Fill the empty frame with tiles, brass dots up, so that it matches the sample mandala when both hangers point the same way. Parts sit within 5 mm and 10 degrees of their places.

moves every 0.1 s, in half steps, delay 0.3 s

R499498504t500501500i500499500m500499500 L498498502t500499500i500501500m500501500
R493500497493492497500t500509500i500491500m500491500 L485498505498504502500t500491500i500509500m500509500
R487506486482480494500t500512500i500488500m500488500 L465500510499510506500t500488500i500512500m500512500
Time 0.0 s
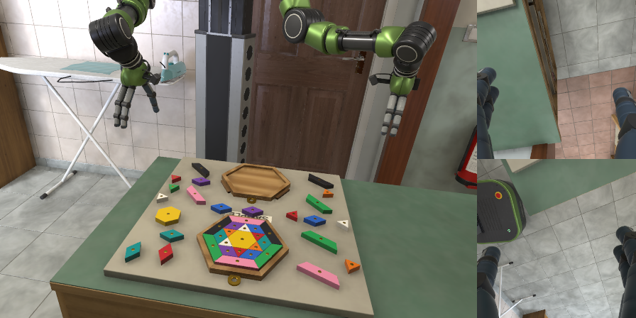C527 R433580471500600500457500410126t500425646i512574647m488574647e420501539 L614576471500600500543500590126t500575645i512426647m488426647e551518522

R472510473465456489500t500511499i500489499m500489499 L425500512497524515500t500489500i500511500m500511500
R457512462446432485500t500510499i500490499m500490499 L383496515496542521500t500489500i500511500m500511500
R444508467435408485500t500511500i500489500m500489500 L348492515493558524500t500489500i500511500m500511500
R435498481434394490500t500512500i500488500m500488500 L331486514493568524500t500489500i500511500m500511500
R432488507441386501500t500512500i500488500m500488500 L327482515494574522500t500489500i500511500m500511500
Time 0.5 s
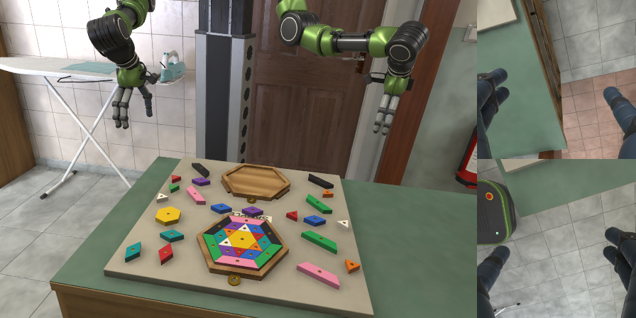C527 R430582467507599485475487404103t500439645i512559647m488559647e418506543 L604576472493600499552504585103t500561646i512440647m488440647e545523526

R429482532449382511500t500512500i500488500m500488500 L329480515496576519500t500489500i500511500m500511500
R425478559458378521500t500512500i500488500m500488500 L329478515496582517500t500489500i500511500m500511500
R417474581468378532500t500512500i500488500m500488500 L329474515495588515500t500489500i500511500m500511500
R406470604480380541500t500512500i500488500m500488500 L329470515492596512500t500489500i500512500m500512500
R398466622492386549500t500512500i500488500m500488500 L327466513491602506500t500488500i500512500m500512500
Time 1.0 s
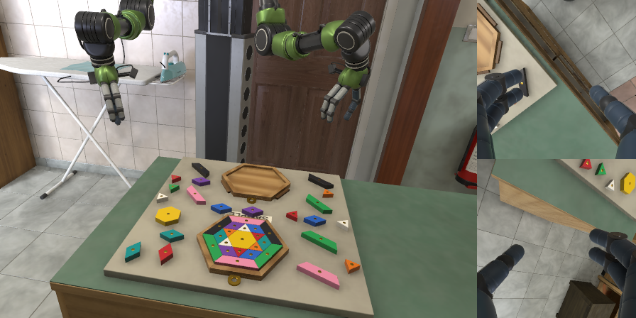C527 R417580467531587462547451427067t500458645i512541647m488541647e412522562 L569573474480598503586516548069t500544646i512457647m488457647e528533540

R392462634501394553500t500505499i500496499m500496499 L327464513488606503500t500498499i500501499m500501499
R391458638510404555500t500517495i500487497m500487497 L327462515488610501500t500488497i500509498m500509498
R394456635518416553500t500504500i500497500m500497500 L328460517485612499500t500495500i500505500m500505500
R401454628524430552500t500514496i500489498m500489498 L330458518485614497500t500490498i500508499m500508499
R419458608522446544500t500495502i500503501m500502501 L329456523483614496500t500479493i500517496m500517496
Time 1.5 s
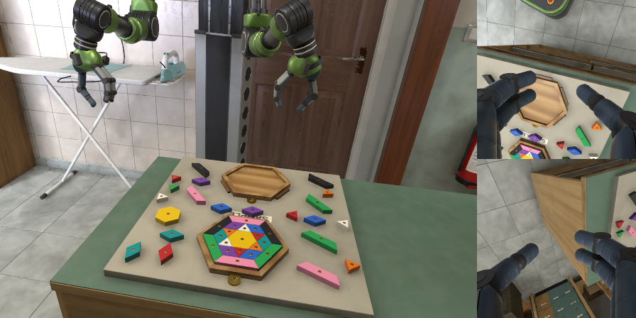C527 R396573491526594480595472490036t500474644i512527646m488527646e411532584 L534566477482598512596520479044t500531645i512469646m488469646e516537555

R440466581517462533500t500494502i500503501m500503501 L330456527480614494500t500496499i500503499m500503499
R464478551512478520500 L335456532478608494500t500508503i500496502m500496502
L344458536476602495500
L368464533479584498500
L402474527485562499500i500498500m500498500
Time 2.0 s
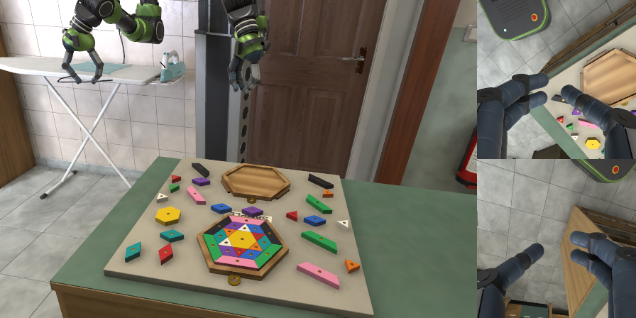C527 R380565511502600498597499525033t500475645i512525646m488524646e412536597 L500558482497599510551510415022t500519643i512479645m488479645e515537566

L441482519492536502500
L472490510497518503500
R500498502 L489496504498506502500
R500498502
hold
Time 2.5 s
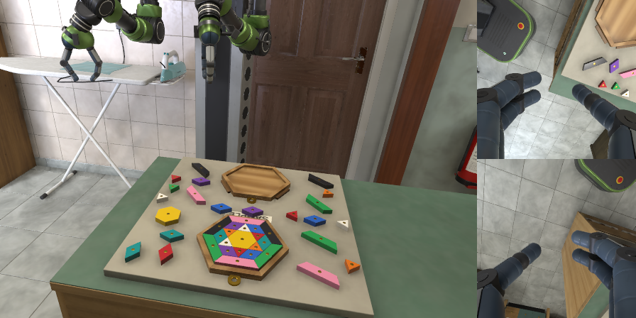C527 R379565512500600500597500526034t500474645i512525646m488525646e412536598 L481552486501600500512500401035t500527646i512475646m488475646e517537570

hold
hold
hold
hold
R501498504 L501498504
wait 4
B501502501
B505509504
B510518509
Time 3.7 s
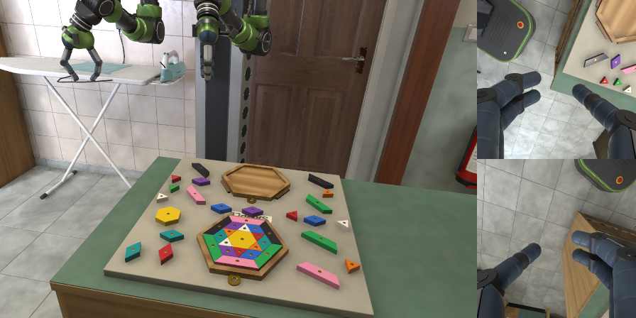C527 R379565513501600500597500526034t500474645i512525646m488525646e412536598 L480552487500600500511500401035t500527646i512475646m488475646e517537570

B514528514
R509498492500498502500 B518537518
R509498494 B523545522
B526551525
B528556528
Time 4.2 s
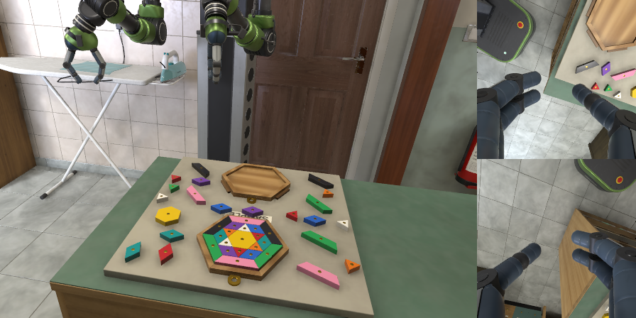C527 R389565500501600500595499530034t500474645i512525646m488525646e420536586 L491552478501600500515500401035t500527646i512475646m488475646e526537562

B530561529
B532563531
B532564532
L504500501 B531564532
B530562530
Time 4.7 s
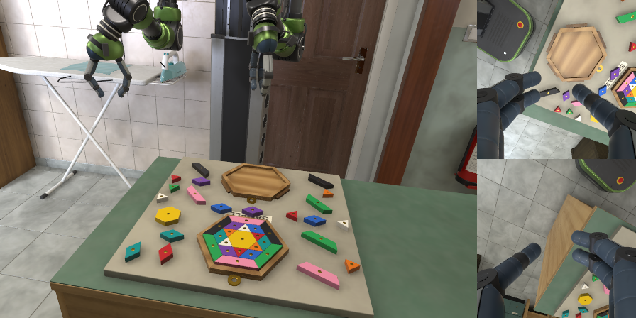C527 R418565470500600500592500539034t500474645i512525646m488525646e437536562 L521552457500600500523500403035t500527646i512475646m488475646e545537546

B529559528
B527554527
B524548524
B521540520
B517532516
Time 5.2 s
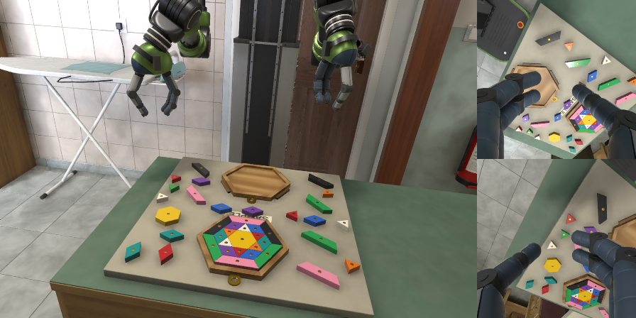C527 R457565438500600500587500549034t500474645i512525646m488525646e466536531 L561552436500600500534500406035t500527646i512475646m488475646e575537527

B512524512
B507514507
hold
hold
hold
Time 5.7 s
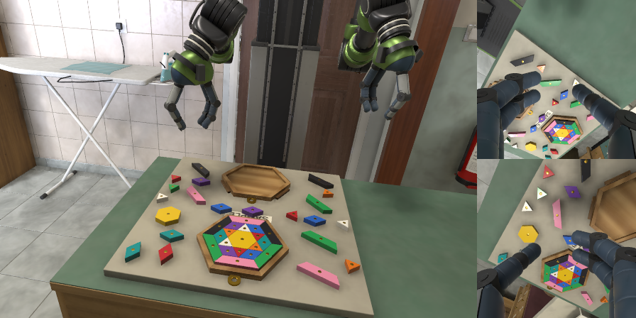C527 R480565421500600500584500554034t500474645i512525646m488525646e486536513 L585552426500600500540500408035t500527646i512475646m488475646e595537517

hold
hold
hold
hold
hold
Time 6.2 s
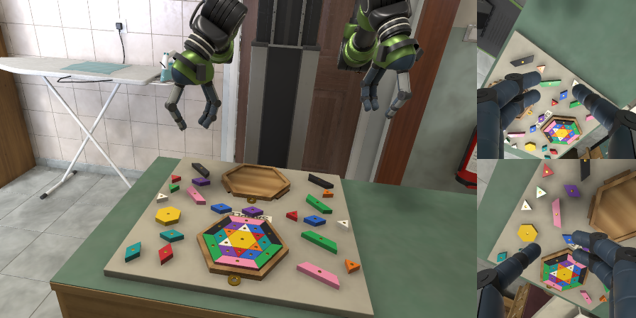C527 R479565421500600500584500554034t500474645i512525646m488525646e486536512 L583552426500600500540500408035t500527646i512475646m488475646e595537516

hold
hold
hold
hold
hold
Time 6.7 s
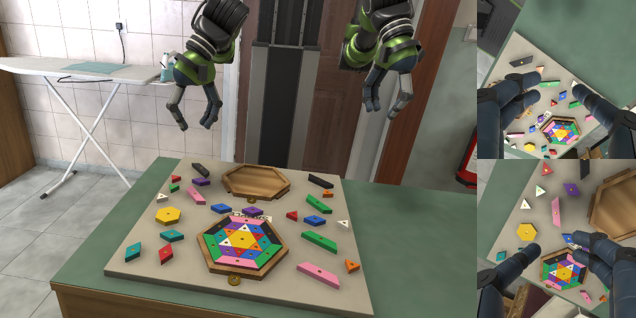C527 R480565421500600500584500554034t500474645i512525646m488525646e486536512 L584552426500600500540500408035t500527646i512475646m488475646e595537516

R500500502 L500500502
R500510502e500510500 L500510502e500510498
R501524504e500526500 L499524504e500526498
R499542504e500542500 L501542504e500542500
R500558502e500552502 L500558502e501552504
R500564500e500554502 L500564502e501554504
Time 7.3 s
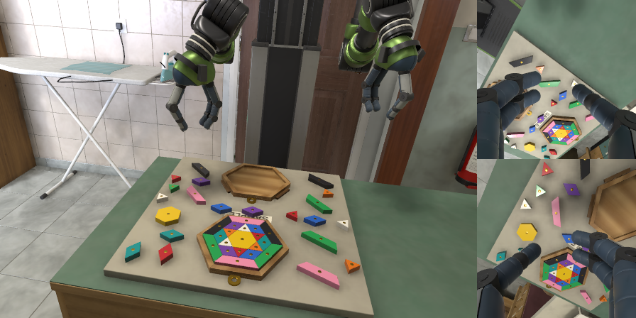C527 R479565421500600500584500554034t500474645i512525646m488525646e486537513 L584553426500600500540500408035t500527646i512475646m488475646e595538516

R500562502e500554500 L500562502e500554502
R500556502e500554500 L500556502e500554500
R498554502e500554500 L500554502e500554498
R500550502e500554498 L498552502e500554498
R500552502e500554498 L498552502e500554498
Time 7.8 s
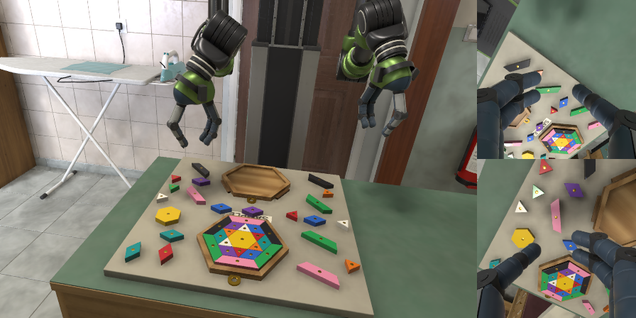C527 R480577421500600500584500554034t500474645i512525646m488525646e486548513 L584565426500600500540500408035t500527646i512475646m488475646e595549517

R500552502e500554498 L498552502e500554498
R500550502e500554498 L500548502e499554496
R498538502e501552494 L500538502e498554490
R498522502 L500522502
hold
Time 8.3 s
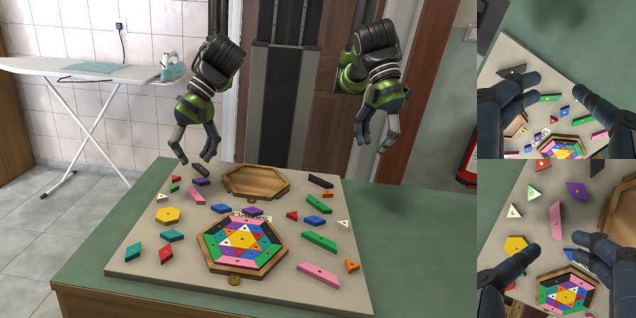C527 R480588421500600500584500554034t500474645i512525646m488525646e486559513 L584576426500600500540500408035t500527646i512475646m488475646e595560517

hold
R500500502
hold
hold
hold
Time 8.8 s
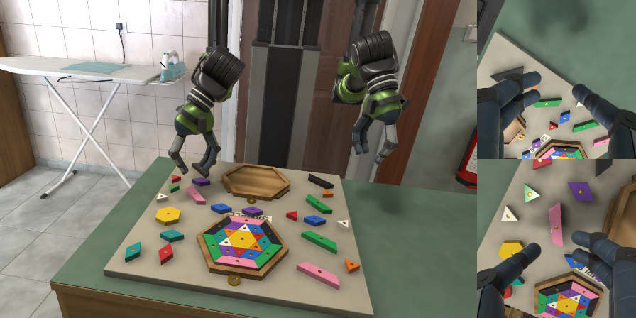C527 R479592421500600500584500554034t500474645i512525646m488525646e486563513 L584580426500600500540500408035t500527646i512475646m488475646e595565516

R500528502
R500554502
R498572502
R498566500
R498546500
hold
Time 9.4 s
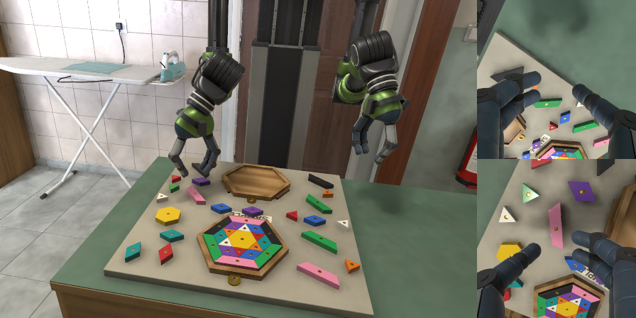C527 R479596421500600500584500554034t500474645i512525646m488525646e486564513 L584580426500600500540500408035t500527646i512475646m488475646e595565516

R500508502
hold
hold
hold
R500504502
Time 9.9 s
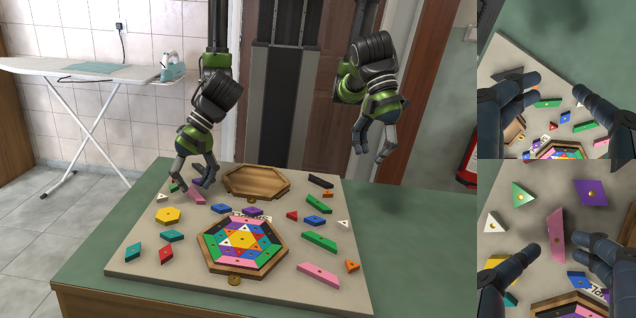C527 R479605421500600500584500554034t500474645i512525646m488525646e486564515 L584580426500600500540500408035t500527646i512475646m488475646e595565516

R500508502
R500512502
R500514502
R500514502
R500514502500502500500
R500514502
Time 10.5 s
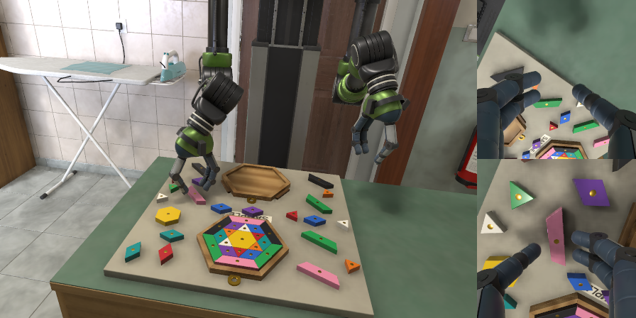C527 R479606421500600500584500554034t500474645i512525646m488525646e486564516 L584580426500600500540500408035t500527646i512475646m488475646e595565516

R500514502
R500514502
R500514502
R500514502
R500514502
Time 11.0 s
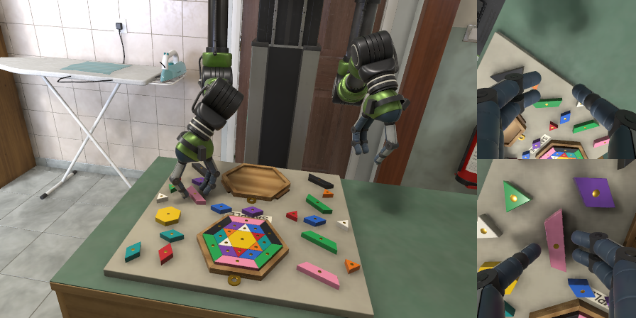C527 R479610421500600500585500553034t500474645i512525646m488525646e486564516 L584580426500600500540500408035t500527646i512475646m488475646e595565516

R500514502
R500498502
hold
Ri500501501
hold
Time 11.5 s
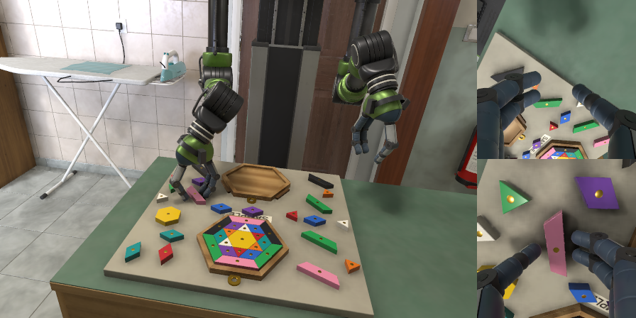C527 R479611421500600499585500553034t500474645i512525646m488525646e486564516 L584580426500600500540500408035t500527646i512475646m488475646e595564516

hold
hold
Rt500505500i500495500m500496500
hold
Rt500505500i500494500m500496500
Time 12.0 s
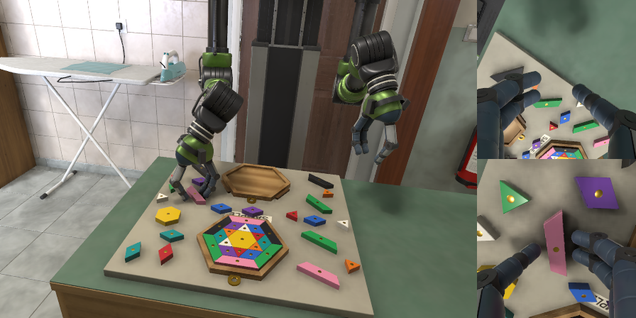C527 R479611421500600500585500553035t500474645i512525647m488525646e486564516 L584580426500600500540500408035t500527646i512475646m488475646e595565516

Rt500505500i500494500m500496500
Rt500505500i500495500m500496500
Rt500505500i500494499m500496500
Rt500505500i500494499m500496500
Rt500501500i500499500m500496500
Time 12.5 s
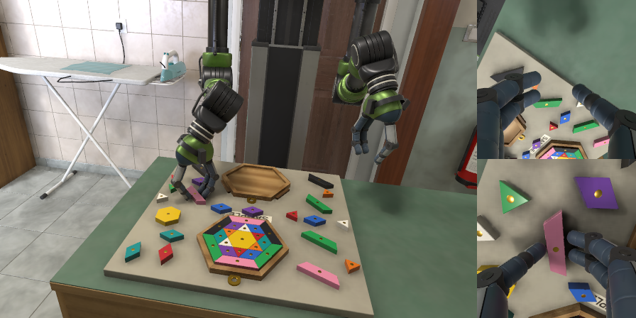C527 R480611421500600500585500553021t500481645i512519647m488519646e486564516 L584580426500600500540500408035t500527646i512475646m488475646e595565516

Rm500501500
Rt500504498i500497499m500498499
Rt500508497i500494498m500496498
hold
R500494502t500506498
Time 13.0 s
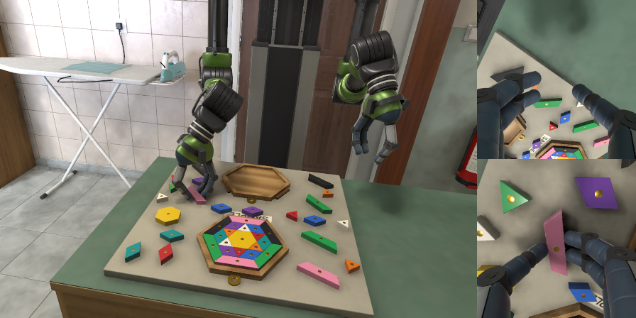C527 R479611421500600500585500553017t500483646i512517647m488518646e486564516 L584580426500600500540500408035t500527646i512475646m488475646e595565516

R498486502i500494498m500495499
R500472502
R500460502
R510458510502494500500
R526466525504484499500
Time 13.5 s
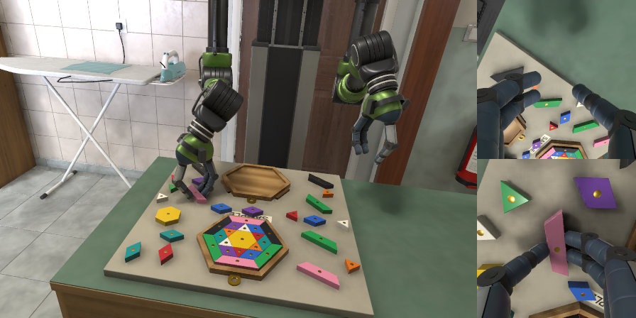C527 R479609421500600500585500553016t500484645i512516647m488517646e486564516 L584580426500600500540500408035t500527646i512475646m488475646e595565516

R557476553508466498500
R592482584512444497500
R620486609513428495500
R635492622515418493500
R635498622516418488500
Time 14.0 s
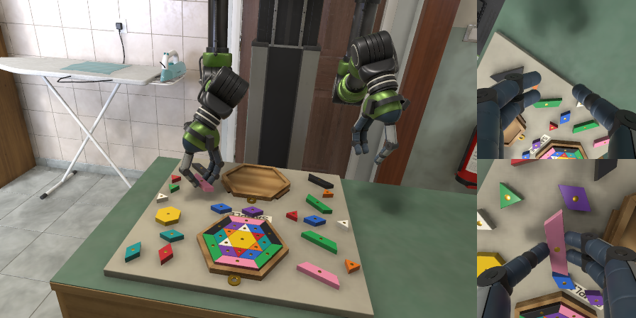C527 R487603428501600503575497566015t500484645i512516647m488517646e486564521 L584580426500600500540500408035t500527646i512475646m488475646e595565516

R632504619515420486500
R612508601514432487500
R586510577510448490500
R554508550507468492500
R528506527505484495500
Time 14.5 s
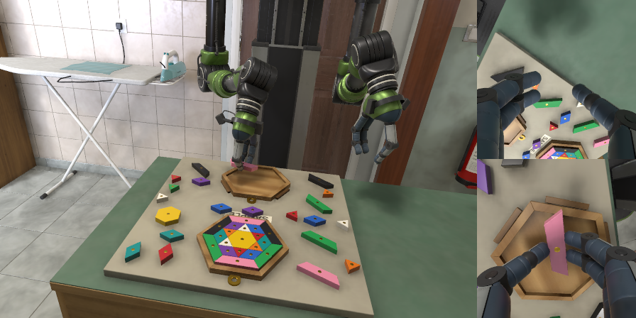C527 R514602451501599514529486595015t500484645i512516647m488517646e481564535 L584580426500600500540500408035t500527646i512475646m488475646e595565516

hold
hold
hold
hold
R498510502500502498500
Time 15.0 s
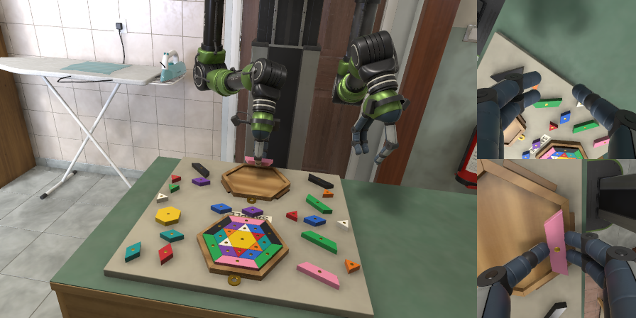C527 R521604457502598518515482597015t500484645i512516647m488517646e479564537 L584580426500600500540500408035t500527646i512475646m488475646e595565516

R498518500500504498500
R498524500
R500520500498504500500
hold
hold
hold
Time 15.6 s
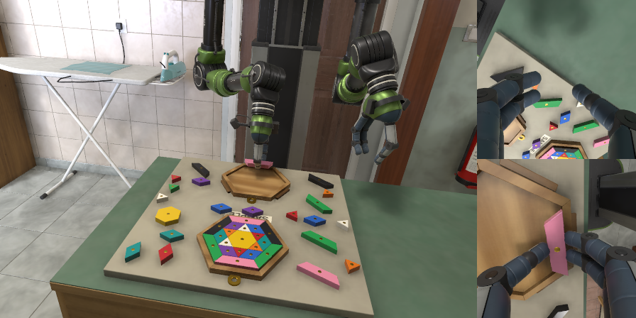C527 R520606457503598518516482597015t500484645i512516647m488517646e478564538 L584580426500600500540500408035t500527646i512475646m488475646e595565516

hold
R500500502t500502499i500497499m500497499
R500502502t500499500i500499500m500499500
Rt500499500i500502500m500502500
R499502504t500498500i500503500m500503500
Rt500497500i500504500m500505500
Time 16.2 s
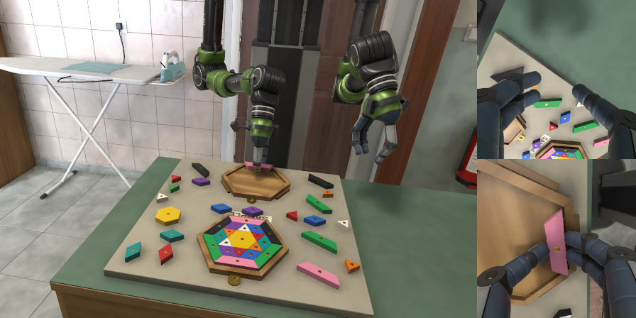C527 R521608457503599517517483597016t500483645i512516647m488517646e478564538 L584580426500600500540500408035t500527646i512475646m488475646e595565516

R500498508t500497500i500504500
R502498510t500497500m500502500
R503498514
R501498514t500498500
R501498512
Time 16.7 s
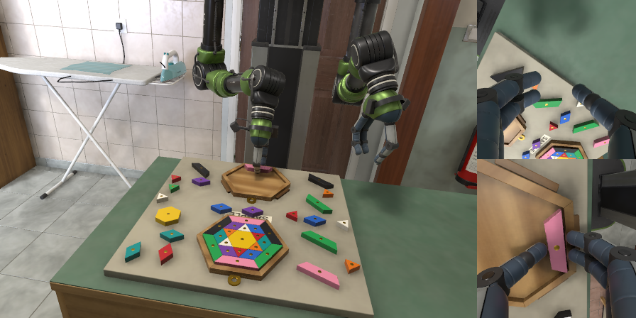C527 R521608458503599517517483597025t500480645i512521647m488522647e478564539 L584580426500600500540500408035t500527646i512475646m488475646e595565516

R499492506
R500486502
R500476500
R496470501 L497500503500502500500
R476470501500508500500 L477502509500508500500
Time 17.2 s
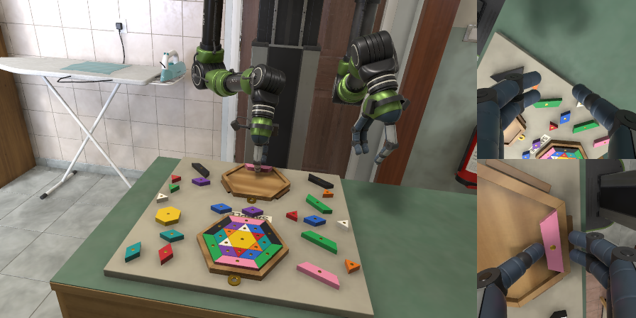C527 R521608459503599517517483597028t500477645i512522647m488522647e477564539 L584580426500600500540500408035t500527646i512475646m488475646e595565516

R449474501498516502500 L450508517500518500500
R402472501497532507500 L408514528500534500500
R364466503496546509500 L369522537500548500500
R335460503494556510500 L342526545500558500500
R325458503494560510500 L330530547500562502500
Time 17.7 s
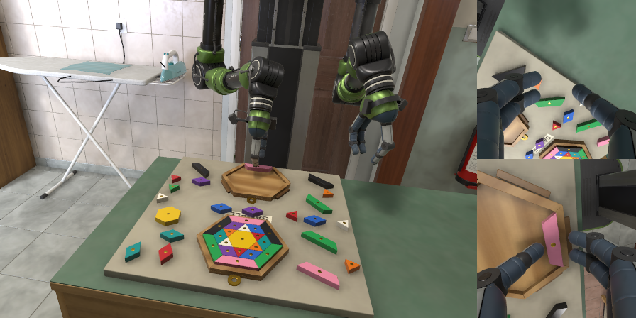C527 R516602459504599516522483596027t500477645i512522647m488522647e477563541 L580581427500600500534500406035t500527646i512475646m488475646e596564518

R322458502494560511500 L329530549500564502500
R320458502494560511500 L329530549500564502500
R320460500492560512500 L330532547500564502500
R320462500492560510500 L330536547501564504500
R318466503494562510500 L330540547501564504500
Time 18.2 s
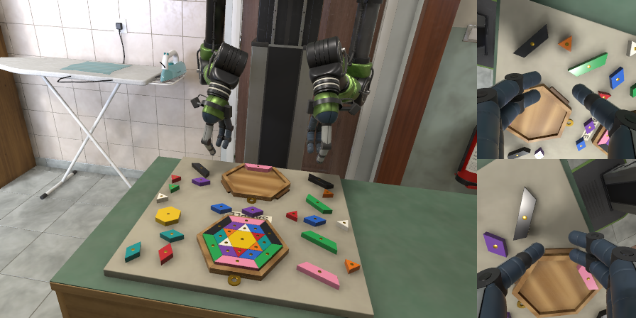C527 R487595459504599512554488583027t500477645i512522647m488522647e481562549 L551586435501600500499500400035t500527646i512475646m488475646e597564517

R318470503493562508500 L331544549501564504500
R316472503493562508500 L333546549500564502500
R318474501493562508500 L332546547500562502500
R322474502493560508500 L338544545500560502500
R334476501495556505500 L350540543501556504500
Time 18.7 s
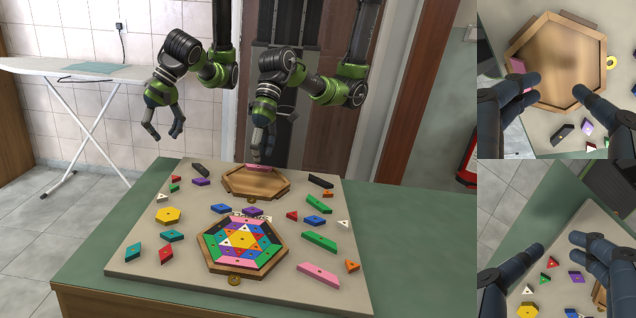C527 R447588459503600505587495549027t500477645i512522647m488522647e489564537 L514594445501600500451500413035t500527646i512475646m488475646e587564507

R369480502495544505500 L381532534501544504500
R409484503497532505500 L417522524501532504500
R451488502 L454512514
hold
hold
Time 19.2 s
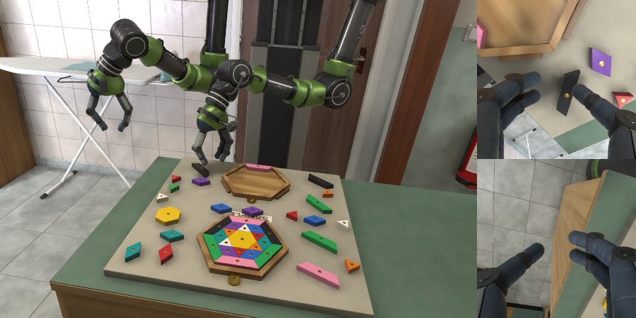C527 R414583459502600500599498513027t500477645i512522647m488522647e479564521 L483603454501600500422501437035t500527646i512475646m488475646e573562502

hold
hold
hold
hold
L502498502500502500500
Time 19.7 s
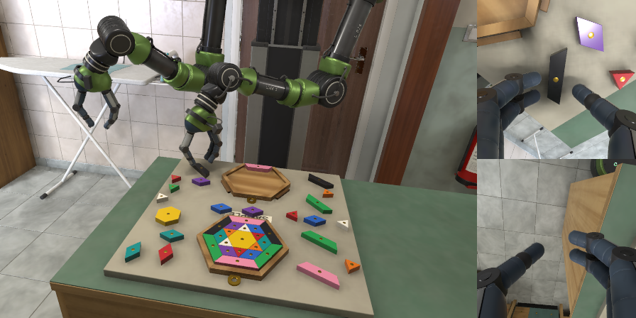C527 R409582459500600500600500508027t500477645i512522647m488522647e478564519 L479604455500600500419500441035t500527646i512475646m488475646e571561501

R504498501 L504498501
hold
hold
hold
hold
